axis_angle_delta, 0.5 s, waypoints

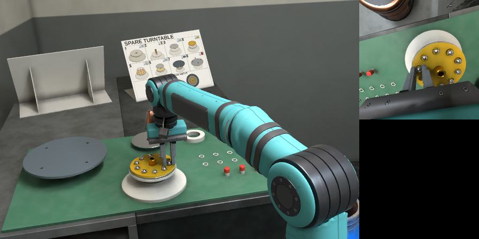R 700 86 94, 0 0 -100, 19 98 0, 15. Camera -316 416 701, 86 -31 -41, -37 -93 -5

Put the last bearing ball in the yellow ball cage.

position: 0.3 -1.2 1.2; rotation: -0.38 0.92 0.00 0.1; gripper: 3.0
